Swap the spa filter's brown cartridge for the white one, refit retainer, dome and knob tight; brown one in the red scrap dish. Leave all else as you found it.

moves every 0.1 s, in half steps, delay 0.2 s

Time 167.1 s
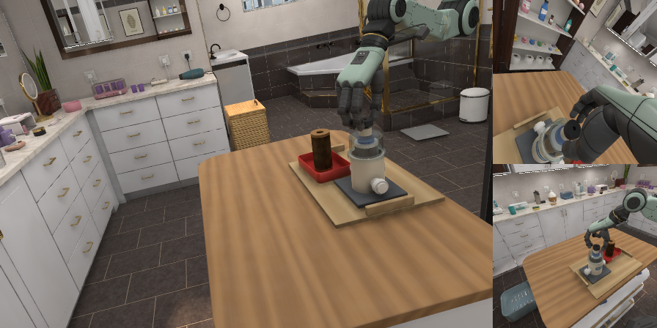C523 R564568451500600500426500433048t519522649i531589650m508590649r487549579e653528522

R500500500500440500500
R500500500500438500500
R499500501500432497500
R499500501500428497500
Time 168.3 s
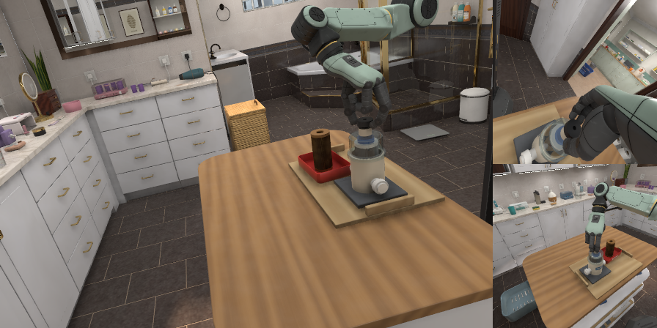C523 R563568451500600499574499432033t519530649i531582650m508582650r487549579e615513506

R501500501501500499500t501509498i499497499m500499499r500500496
Rt501507498i499497499m500498499
Rt501505499m500498500r500500496
Rt501506499i500497500m500497500r500500497
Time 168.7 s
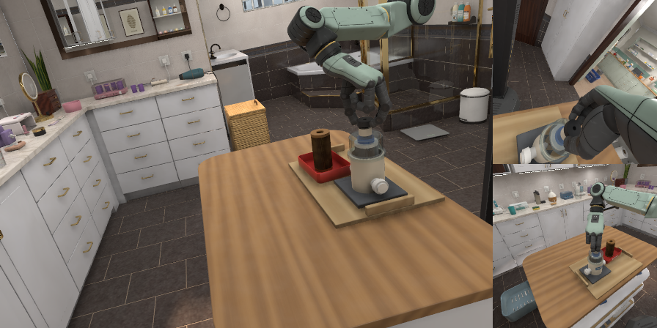C523 R564568452500600499575499434031t519531648i530581650m508582649r487549576e614513505

R501498499501502501500t501511498i500495499m500495499r500500497
R501498499501504501500t501513497i500494498m500494498r500501497
R500500500500530500500t501514497i499493498r500501497
R500500500500566500500i499494499r500501497
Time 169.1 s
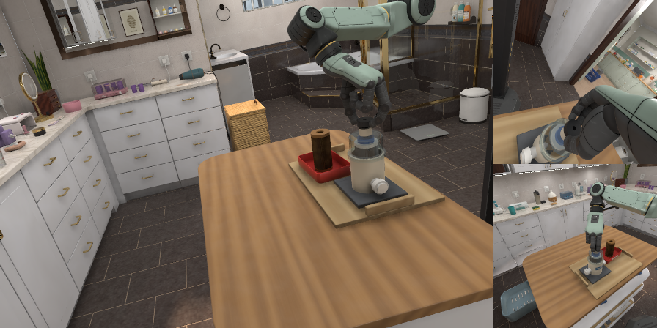C523 R564568451500600500574500433030t519531648i531580649m508581649r487549572e615513505

R501500501500586500500t502516496i499493499m499494498r500501497
R503500500499590501500t502518495i499491498m499492498
R501500499499588501500t503520495r500501498
R499500499500582500500
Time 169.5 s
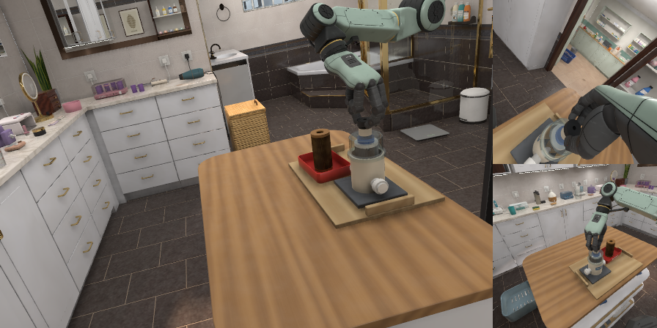C523 R564568451501600500533500406029t519532648i531580650m508581649r487551569e624519511

R499500499501578501500i498491498m500491497
R500500500500572503500t503519495m500492497
R500500500500568503500i498492498
R499500499500566500500t504516496i499493498m500493498
